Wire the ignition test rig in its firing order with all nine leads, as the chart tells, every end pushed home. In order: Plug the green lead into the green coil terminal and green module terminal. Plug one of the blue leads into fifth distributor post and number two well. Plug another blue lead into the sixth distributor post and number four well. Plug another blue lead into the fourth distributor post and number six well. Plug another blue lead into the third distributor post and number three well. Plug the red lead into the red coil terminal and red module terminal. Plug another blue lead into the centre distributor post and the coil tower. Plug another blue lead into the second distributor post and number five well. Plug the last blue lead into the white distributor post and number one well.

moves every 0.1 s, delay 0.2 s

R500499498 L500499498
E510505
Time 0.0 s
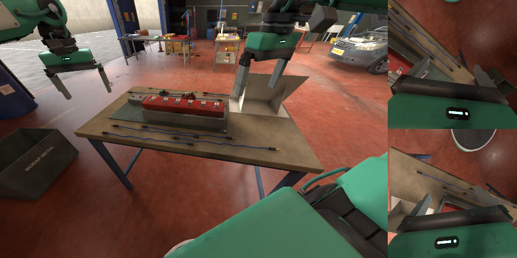C541 R543540337500600501409500459110e626499296 L409551353500600501409500458110e377512267 E476542

E535516
R499499499 E565530
E584538
E581537
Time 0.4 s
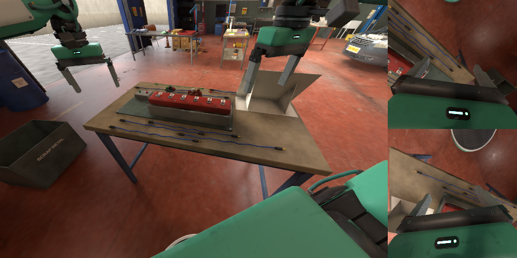C543 R552539334500600501406500466110e631498286 L419551361500600500406500465110e380511277 E480544

E557526
L499499499
hold
hold
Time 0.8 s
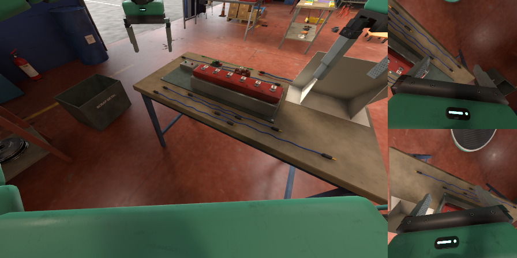C552 R582536314500600500400500497110e642495245 L464548381500600501400500496110e401508314 E499552

hold
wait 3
R499497498 L499497499
R499492498e499492502 L499493499e501495501
R499487499e499486502 L499487498e501488501
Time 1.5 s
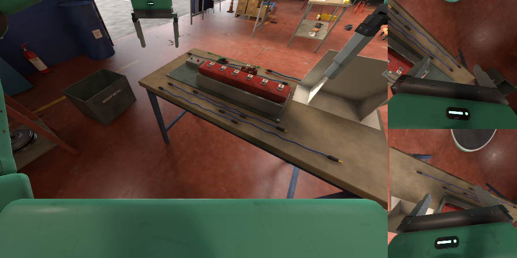C552 R584536313500600500400500500110e642495241 L468547382500600500400500499110e403508317 E500553

R499482499e499481502 L499482498e501483501
R499478498e499479502 L499478499e502481501
R499473498e498477502 L499473499e503479501
R499474499e498477502 L499474499e502479501
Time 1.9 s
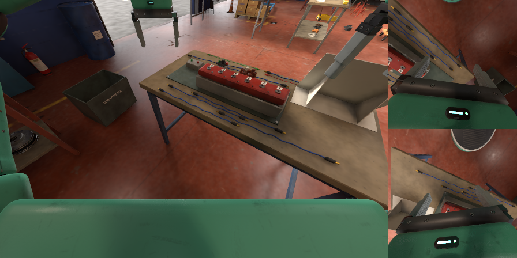C552 R584535313500600500400500500110e642495241 L468547382500600501400500499110e403508317 E500553

R499478499e499478502 L499478498e501481501
R499480499e499478502 L499480499e501481501
R499480499e499479502 L498480499e501481501
R499478499e499478502 L499478499e502481501
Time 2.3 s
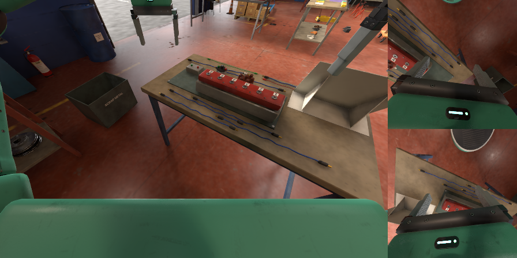C552 R584534313500600500400500500110e642495241 L468546382500600501400500499110e404507317 E500553

R498479498e499479502 L499479498e501481501
R498480498e499479502 L499480498e501481501
R499479499e499479502 L498479499e501481501
R499479499e500479502 L499480499e501481501
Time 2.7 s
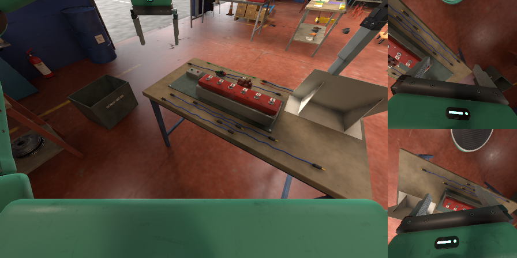C552 R583534313500600500400500500110e641494241 L468546382500600501400500499110e404507316 E500553

R499479498e499479502 L499479499e502481501
R499480498e499480502 L499480499e501482501
R499481499e500480502 L499481498e501483502
R499479499e499479503 L499479498e501481501
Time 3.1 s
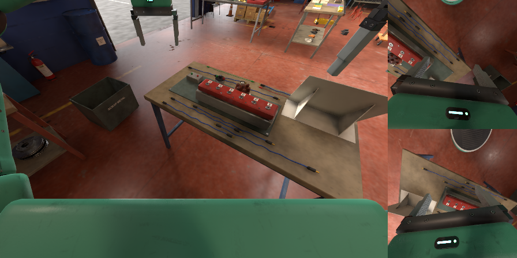C552 R583534312500600500400500500110e641494241 L468546382500600500400500499110e404507316 E500553

R499479499e499479502 L499479499e502481501
R499479498e499479502 L499480499e502482501
R499480498e499479502 L499481498e501482502
R498483498e500480503 L499483498e500482502
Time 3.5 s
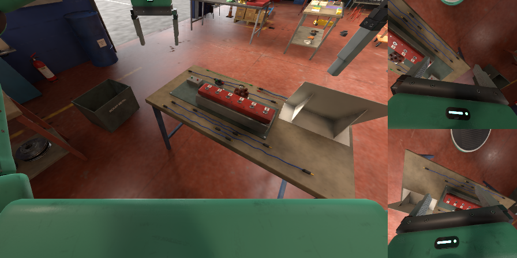C552 R584534313500600500400500500110e642495241 L468546382500600501400500499110e404507316 E500553

R498489499e501484503 L498488499e500486502
R499494499 L498494499
hold
hold
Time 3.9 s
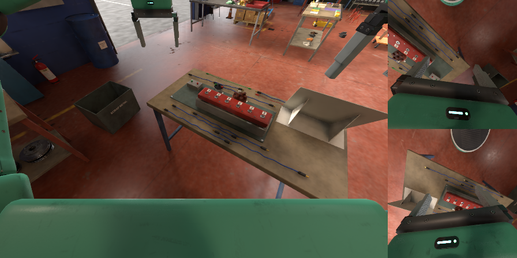C552 R583536313500600500400500500110e642495241 L468548382500600501400500499110e403508317 E500553

hold
hold
R500509494495512503500 L497503495498496493500
R502520491490524506500 L494508493496491486500
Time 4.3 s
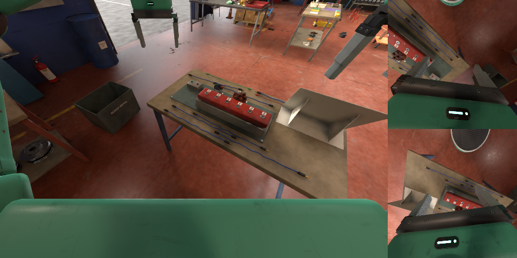C552 R584536312500600500400500500110e642495241 L467548382500600500400500499110e403508316 E500553

R503522493490530508500 L491511493495488484500
R504520494491532508500 L491510493494487483500
R506518494492533509500 L492510492493487482500
R507516496493532510500 L492509492492487482500
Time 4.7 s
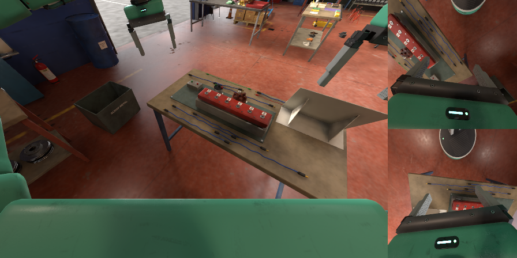C552 R585544310488599490407493536110e645499240 L466552380520598496403519485110e394513315 E500553

R506516499494532511500e513523488 L492509493492485482500e471522490
R503516502494532512500 L492509494492484481500e470522487
R500515505494531514500 L492510494491483480500e470525486
R497515508494530515500 L491509494490482479500
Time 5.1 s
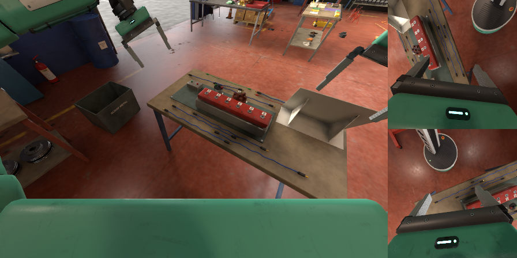C552 R588552310467594490438486577110e651509235 L462556377547588493418541461110e380523311 E500553

R493515511494529516500 L491509495488480478500
R490514512495527518500e506522490 L490509496488478478500
R490512513496526519500e502512484 L490509497487477478500
R492510512497525519500e498503483 L490508498487477478500
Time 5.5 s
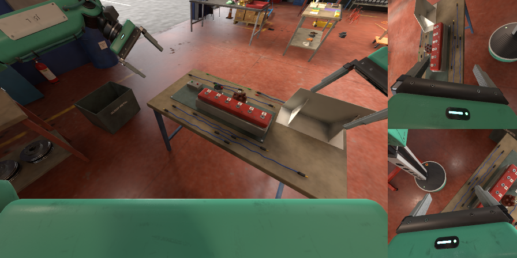C552 R586560314443582503483485597110e657524230 L459561376574567499450555433110e366535303 E500553

R497509512499524519500 L489509499487476479500
R504508513500524519500 L488509500487476480500
R511507514502526520500 L487510501486475480500
R517506514503526521500 L486511501485475480500
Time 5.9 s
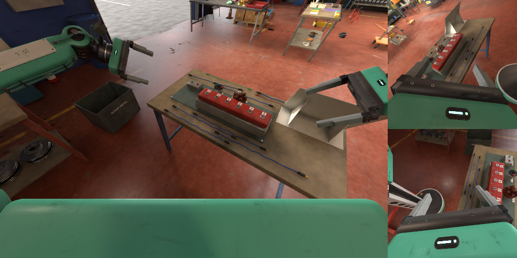C552 R584565321426562525524490597110e657526221 L455565376589541518496548413110e355546291 E500553

R522506514503526522500 L485512500484475481500e486509474
R523508514502526523500 L485513500484475482500
R520511516500524524500 L484514500484475482500
R516515518499522524500 L483516500483475482500
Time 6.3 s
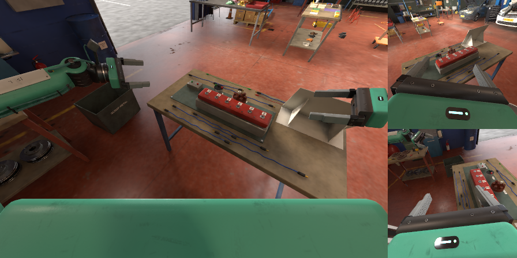C552 R592568328426536557561501579110e655529209 L449570377586522546541521411110e347553279 E500553

R509519520496519523500 L482515500483475482500
R504522521492517522500 L482514499484475483500
R499524522488515520500 L481513499484475483500
R495525522485513517500 L480512499483475483500
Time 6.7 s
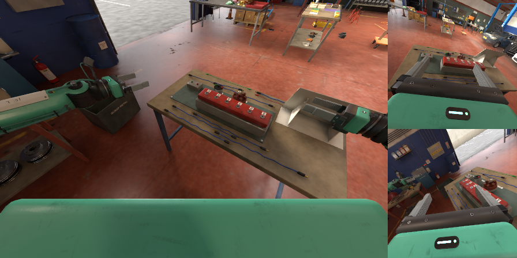C552 R598575337439513578578530555110e657543206 L441578377568514571573484433110e343556270 E500553

R495526520482514515500 L479512498482475485500
R497526519479515513500 L479513497482474486500
R501523517478516512500 L479515495481474488500
R504521515477518511500 L479517493479474490500
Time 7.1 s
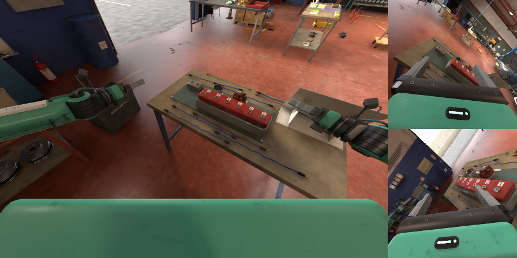C552 R597587347453520586575561527110e660555215 L432583376541522588583451473110e342555266 E500553

R507519514477521510500 L479518490478475492500
R509517513477523509500 L479520487477476494500
R508515512476524508500 L478519485475475495500
R505515510475524507500 L479518483475476495500
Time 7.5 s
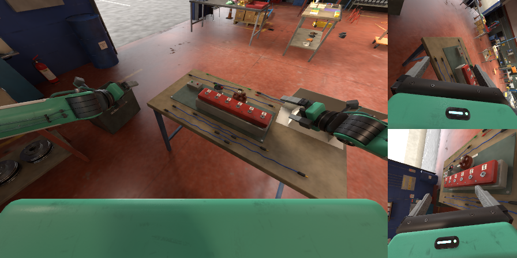C552 R599596354473544586564575482110e662557227 L423592373512546588575438523110e343552269 E500553

R499514507475523506500 L479515482476476496500
R494513502474522504500e494490557 L479512481476476496500e505495512
R490511497472520501500e490486559 L480509480476476496500e507490515
R489507492471519498500e486485560 L481507478476476497500e509486516
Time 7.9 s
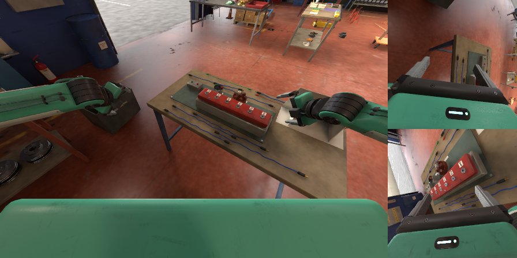C552 R600603358495572569540564435110e662556246 L413600365488576564552450569110e345549275 E500553

R491506486470518496500e482484558 L483504478477477498500e509489515
R494499484471518493500e479485554 L485503478478478498500
R498493484473518491500e479485547 L487501478479479498500
R501491485477515491500 L489500480481482499500
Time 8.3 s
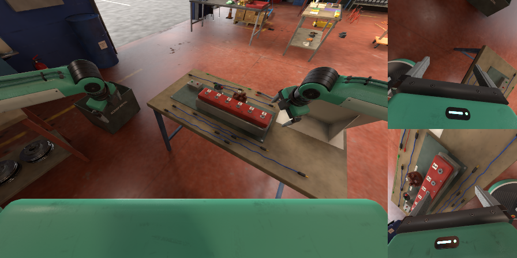C552 R596606354513594530518528406110e656549270 L406603355476593526521478595110e348545280 E500553

R502493491487509494500 L494499488489490500500
R501497496
hold
R501499498500500500500
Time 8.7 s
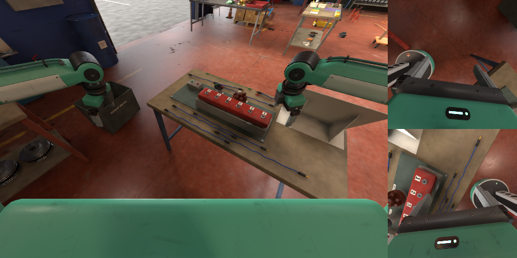C552 R596603349526597501501500400110e650544284 L402604348474597500500500600110e351543283 E500553

L500499500500500500500
hold
B501500499
B505502497
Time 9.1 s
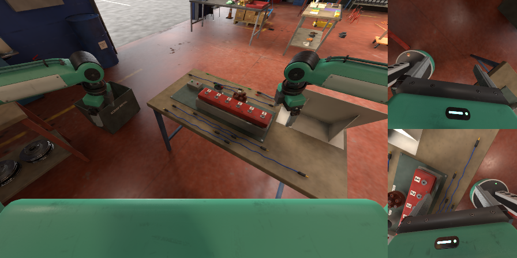C552 R596603350526597500501500400110e649544285 L402603348474597500500500600110e350543284 E500553

R500500499 B510504495
B515505492
L499501501 B520507488
B525509485
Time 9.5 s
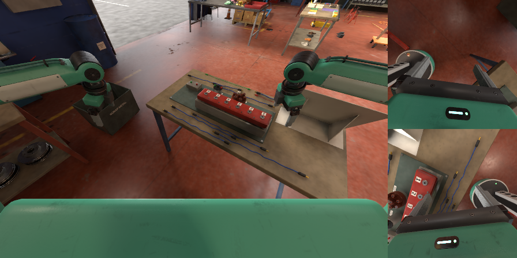C552 R596603350526597501501500400110e649544286 L402603349474597500500500600110e350544283 E500553

B530510483
B534511481
B538513478
B542515475
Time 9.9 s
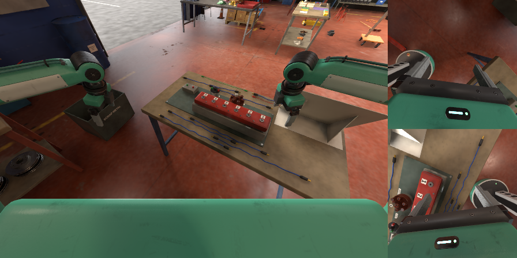C552 R596603350526596500501500400110e649544285 L402603349474597500500500600110e351544281 E500553

B546515474
B549516472
B552517470
B554518469
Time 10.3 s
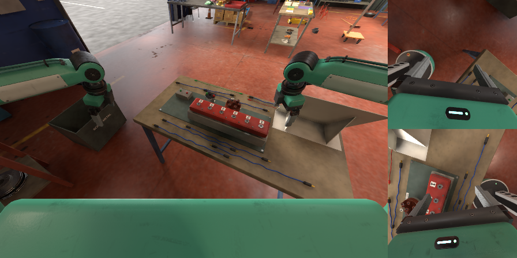C552 R596603350526596501501500400110e649544286 L402603349474597500500500600110e351544284 E500553

B557519467
B558519467
B560519466
B560520465
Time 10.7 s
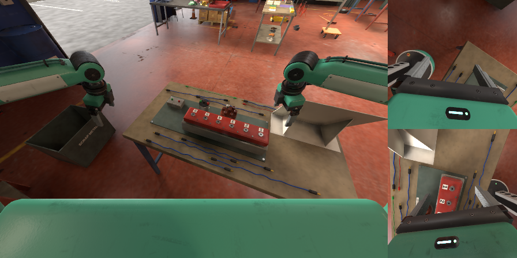C552 R596603350526597500501500400110e649544284 L402603349474597500500500600110e351544279 E500553

B559520466
B560520466
B559519466
B558519467
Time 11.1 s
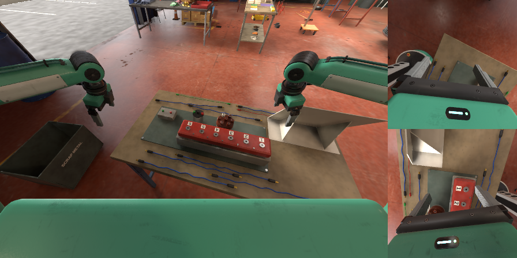C552 R596603350526596500501500400110e650544284 L402603348474597500500500600110e351543278 E500553

B556518468
B553517469
B551517470
B549516472
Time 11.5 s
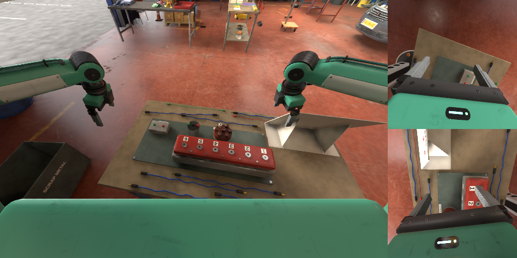C552 R596603349526596500501500400110e650544283 L402604348474597500500500600110e351543278 E500553

B546515474
B541514477
B537513479
B534511481
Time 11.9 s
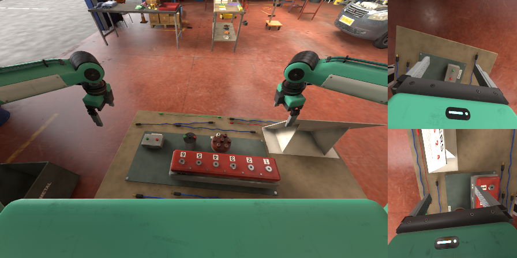C552 R596603349526596500501500400110e650544283 L402603348474597500500500600110e351543279 E500553

B528510483
B524508486
B519507489
B514505492
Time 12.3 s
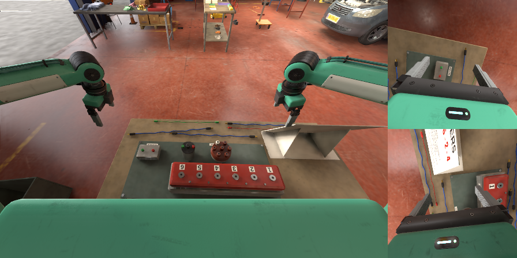C552 R596603349526597500501500400110e649544284 L402603348474597500500500600110e351543280 E500553

B509503495
hold
hold
hold
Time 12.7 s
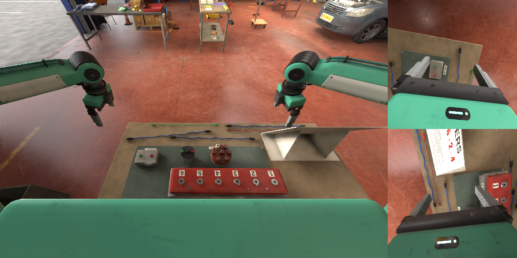C552 R596603349526596500501500400110e649544284 L402603348474597500500500600110e351543282 E500553

hold
hold
R506501504501494500500 L500498500
R514502508501487500500 L499495498
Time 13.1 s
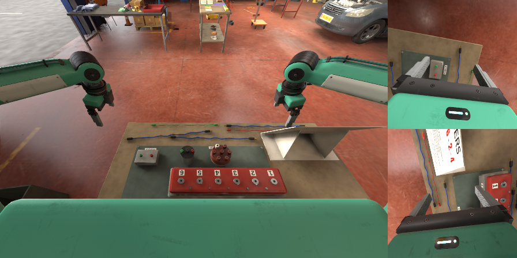C552 R596603350526597501501500400110e649544285 L402603348474597500500500600110e350544284 E500553

R522505513501483498500 L499487496499499502500
R526509519501480494500 L499480496499499503500
R528515527501481488500 L499474496498499503500
R528519532501483483500 L497472496498499503500
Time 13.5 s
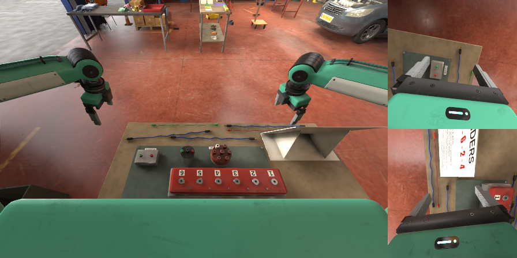C552 R603605355528596507521501402110e651545283 L402600348473596499499501600110e351543284 E500553

R524521534500484481500e487500523 L497475497498499503500
R522521533501483480500e486501523 L497480497498499502500
R524518530503481483500e492504513 L498487497
R527517527504478486500 L499492497
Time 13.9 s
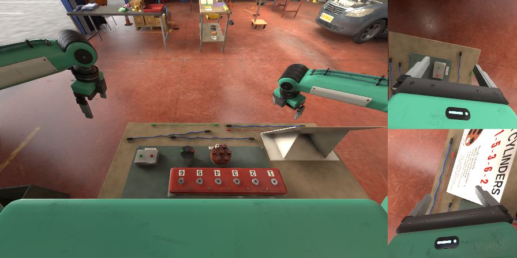C552 R615614369548586516545492411110e647546288 L401589347469595496498504600110e351539284 E500553

R529514524506476491500
R529512522506475495500 L501499498
R529510519506474498500 L501501499
R528509517506474500500 L501502500
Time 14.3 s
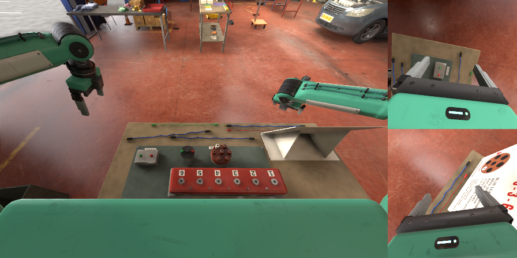C552 R627621381553575539571486431110e647549289 L401586346469595495497504600110e352538284 E500553

R527508516505474502500 L500503500501500500500
R526506514504474503500e510502477 L500503499
R525505512503475504500 L500504499
R523503510502475505500 L500504499500501499500
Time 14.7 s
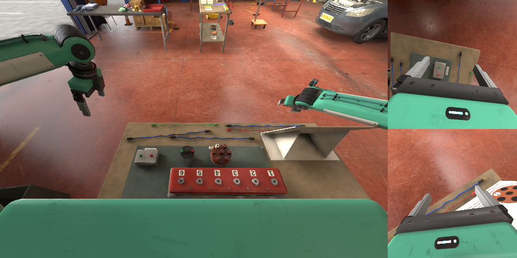C552 R639626389533572561592489462110e654552277 L401587346468595496497503600110e352538284 E500553

R520501507501478505500 L500504500
R517499505500482504500 L500504500501500499500
R515497503500487502500e497490506 L500505500
R508496501500493501500e497490506 L499505499501500499500
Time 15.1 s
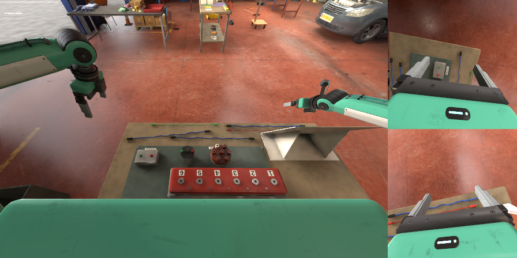C552 R649629393506573568600496496110e656552270 L401589347469595496498503600110e351539284 E500553

L499506499
hold
hold
hold
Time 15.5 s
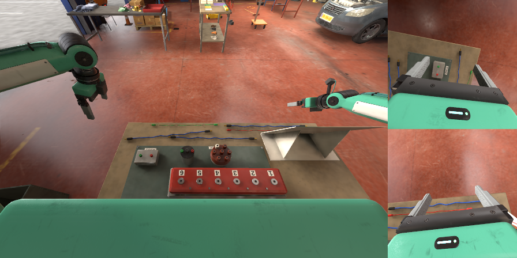C552 R652628394498573568600497505110e656549271 L401592347470595497498502600110e351540284 E500553

hold
hold
R498498498
R498497497 L499499498
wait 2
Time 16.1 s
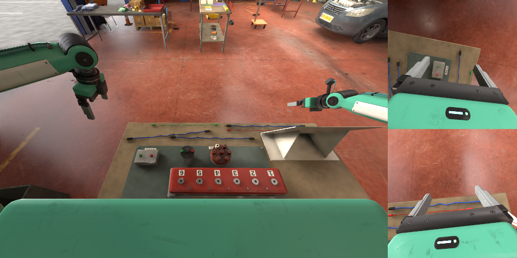C552 R652628394498573568600497505110e656549271 L401592347470595497498502600110e351540284 E500553

L499499499
hold
R497496497497502499500
R493492492490507497500e498499506
R490487489485511496500e497499508
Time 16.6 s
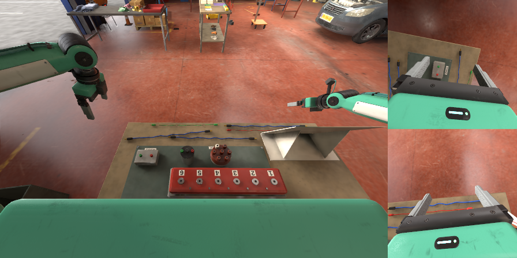C552 R652628394498573568600497505110e656549270 L401591347470595497498502600110e351540284 E500553

R490486488484513495500e494495515
R490485489484513495500e491489520
R490486488484513496500e489487523 L499500499
R489485488483513496500e488491524
